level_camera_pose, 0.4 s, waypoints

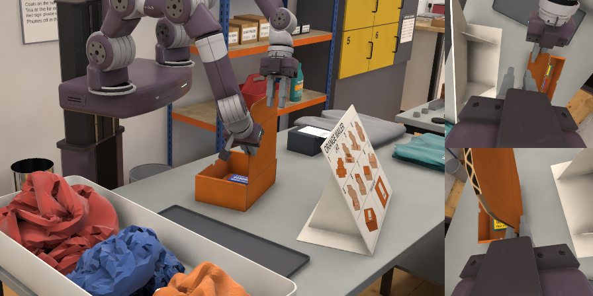R 95 550 1499, 27 71 65, 92 0 -39, 8. L 158 422 1519, -6 94 -34, -91 9 40, 22. Base. Camera 731, 1 34 94, 100 -3 0
R524638625527571565592500461008 L539606630494594466409509540022 B500500500

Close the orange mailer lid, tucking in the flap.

R524637625527571565592500461000 L528607634485594470410499543000
